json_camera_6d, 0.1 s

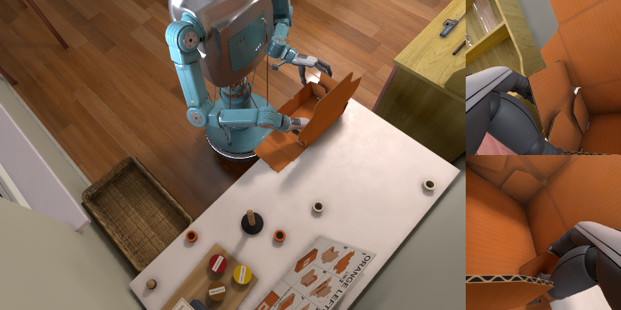R 292 -80 1334, 36 49 80, 93 -24 -27, 0, tips 12 42 122, 22 53 126, 4 53 125. L 351 -309 1360, 50 75 43, -77 17 62, 91, tips 13 6 124, 20 -100 125, 4 -100 126. Base. Camera 2021, -11 -43 -90
{"right": {"position": [0.292, -0.080, 1.334], "rotation": [-0.063, -0.837, 0.544, 0.932, -0.245, -0.269], "gripper": 0.000, "thumb": [0.012, 0.042, 0.122], "index": [0.022, 0.053, 0.126], "middle": [0.004, 0.053, 0.125]}, "left": {"position": [0.351, -0.309, 1.360], "rotation": [-0.390, 0.641, -0.661, -0.771, 0.166, 0.615], "gripper": 0.091, "thumb": [0.013, 0.006, 0.124], "index": [0.020, -0.100, 0.125], "middle": [0.004, -0.100, 0.126]}, "base": [0.000, 0.000, 0.000]}

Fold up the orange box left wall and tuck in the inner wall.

{"right": {"position": [0.291, -0.075, 1.360], "rotation": [-0.081, -0.851, 0.518, 0.943, -0.234, -0.237], "gripper": 0.001, "thumb": [0.019, 0.069, 0.110], "index": [0.019, 0.031, 0.115], "middle": [0.005, 0.042, 0.120]}, "left": {"position": [0.350, -0.295, 1.347], "rotation": [-0.378, 0.685, -0.623, -0.756, 0.160, 0.635], "gripper": 0.089, "thumb": [0.018, 0.004, 0.125], "index": [0.021, -0.099, 0.125], "middle": [0.004, -0.100, 0.126]}, "base": [0.000, 0.000, 0.000]}
